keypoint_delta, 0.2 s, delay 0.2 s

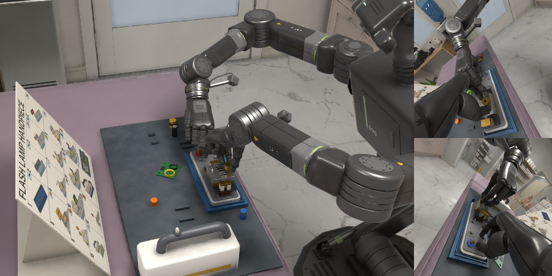R 23 896 1145, 2 96 -27, 11 -27 -96, 3, tips 15 34 124, 16 60 125, 7 43 74, -10 40 66, -21 39 59. L 81 849 1039, 0 100 0, 43 0 -90, 18, tips 16 -29 125, 24 -62 125, 6 -62 125, -10 -42 56, -22 -42 51. Camera 950, 2 60 80, 100 -3 0

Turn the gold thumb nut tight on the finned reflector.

R500511501500503515504495485t499485502i500500500m500500500r500501499l500500500 L501500501522500510478501488t500503499i500496500m500497500r500501506l501502504
